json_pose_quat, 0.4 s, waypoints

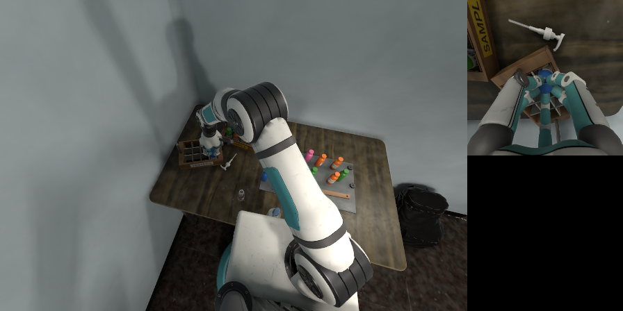R 500 411 106, 0 0 -100, -50 87 0, 18, tips 0 -15 147, 16 -5 146, 10 15 147, -10 15 146, -16 -5 146. Base. Camera 9 204 923, 51 10 -86, 20 -98 0
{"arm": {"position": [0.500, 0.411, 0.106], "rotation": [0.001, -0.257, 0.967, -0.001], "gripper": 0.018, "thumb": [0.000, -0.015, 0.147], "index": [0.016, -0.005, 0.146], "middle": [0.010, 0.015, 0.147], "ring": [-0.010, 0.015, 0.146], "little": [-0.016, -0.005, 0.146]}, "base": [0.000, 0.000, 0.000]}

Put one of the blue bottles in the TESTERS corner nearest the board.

{"arm": {"position": [0.500, 0.411, 0.105], "gripper": 0.025, "thumb": [0.000, -0.020, 0.147], "index": [0.020, -0.006, 0.146], "middle": [0.013, 0.018, 0.147], "ring": [-0.013, 0.018, 0.146], "little": [-0.020, -0.006, 0.146]}}
